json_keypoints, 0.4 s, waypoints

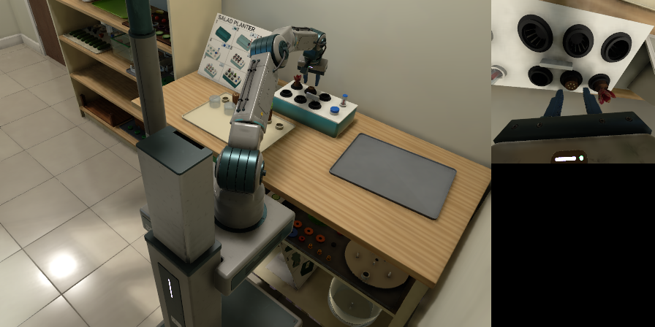R 777 226 135, 33 10 -94, -29 96 0, 38. Base. Camera -504 -473 906, 59 47 -66, 65 -76 4
{"arm": {"points": [738.0, 213.5, 248.2, 785.3, 197.8, 135.3, 768.8, 253.3, 135.5]}, "base": [0.0, 0.0, 0.000]}

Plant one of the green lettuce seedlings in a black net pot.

{"arm": {"points": [665.5, 262.4, 269.6, 710.9, 232.1, 157.7, 706.0, 297.9, 157.4]}, "base": [-0.1, 0.1, 0.000]}
